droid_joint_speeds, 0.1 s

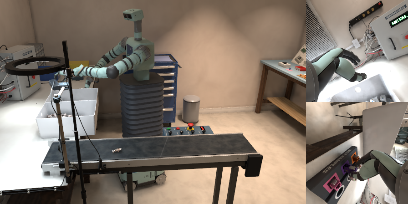R joints 37 45 -62 105 33 -52 -1, 478 -127 951, 62 -25 -74, 24 96 -13, 6, tips 13 26 105, 15 50 105, 5 38 53. L joints 64 40 -65 84 19 -40 101, 652 64 1144, 49 -39 -78, -84 4 -54, 37, tips 12 -14 105, 20 -63 105, 6 -64 106. Torso joints 405. Base. Camera 627 2041 1754, -32 -86 -39, -94 35 1

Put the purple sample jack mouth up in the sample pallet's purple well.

[-0.44, -0.06, 0.21, 0.01, -0.84, 0.46, 0.06, 1.00, 0.000, 0.000, 0.000, 0.000, 0.000, 0.000, 0.000, 0.000, 0.000, 0.00, 0.00, 0.00, -0.01, 0.00, 0.01, 0.00, 0.55, 0.000, 0.000, 0.000, 0.000, 0.000, 0.000, 0.000, 0.000, 0.000, 0.000, 0.000, 0.000, 0.00]
